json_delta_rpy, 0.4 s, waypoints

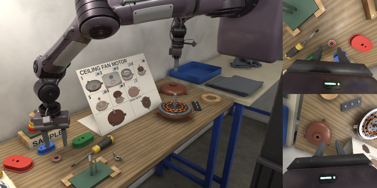R 536 -252 172, 0 1 -100, -53 85 0, 36. L 482 518 73, 0 -1 -100, 59 81 -1, 49. Base. Camera -215 796 577, 64 -65 -41, -71 -70 1

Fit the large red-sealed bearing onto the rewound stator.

{"right": {"position": {"x": 37.6, "y": -48.4, "z": -34.0}, "rotation": {"roll": -0.1, "pitch": -0.1, "yaw": 0.0}}, "left": {"position": {"x": 2.6, "y": 10.5, "z": -30.2}, "rotation": {"roll": 0.3, "pitch": -0.2, "yaw": 0.1}}, "base": {"forward": 0.0, "left": -0.1, "turn_left": 0.0}}
